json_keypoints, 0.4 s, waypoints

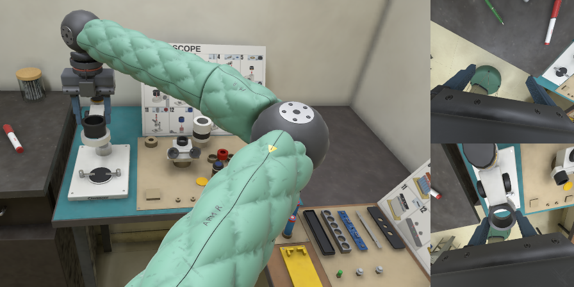R 819 -81 200, -7 -2 -100, 24 -97 0, 56. L 671 239 254, 0 0 -100, 50 -87 0, 110. Camera 117 -381 680, 81 0 -59, 7 -99 10
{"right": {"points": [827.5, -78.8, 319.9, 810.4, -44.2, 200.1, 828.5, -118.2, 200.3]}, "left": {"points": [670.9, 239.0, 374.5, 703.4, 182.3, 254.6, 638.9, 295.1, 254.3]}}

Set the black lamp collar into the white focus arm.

{"right": {"points": [816.3, -82.6, 317.0, 808.9, -50.2, 197.1, 824.7, -114.4, 197.0]}, "left": {"points": [670.6, 238.7, 374.7, 703.1, 182.0, 254.9, 638.6, 294.9, 254.4]}}
